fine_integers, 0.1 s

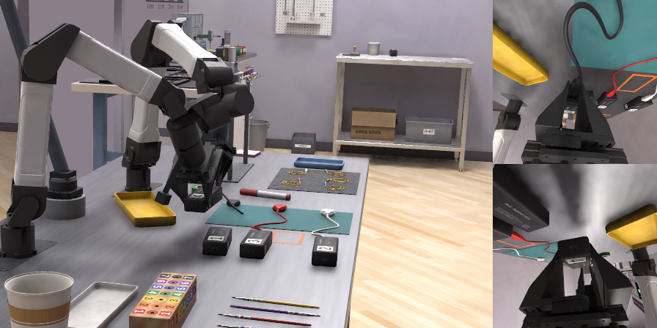R 338 -57 75, 5 62 -79, -100 4 -4, 48. L 333 82 81, 1 -42 -91, 100 -3 3, 19. Camera 860 -1656 484, -25 95 -19, 97 26 3
33785,-5673,7521,-18015,18401,5813,4775,33251,8216,8131,20055,19404,-4167,1897

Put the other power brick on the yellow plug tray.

33558,-4968,7524,-17995,18511,5901,3775,33247,8222,8130,20042,19416,-4163,897
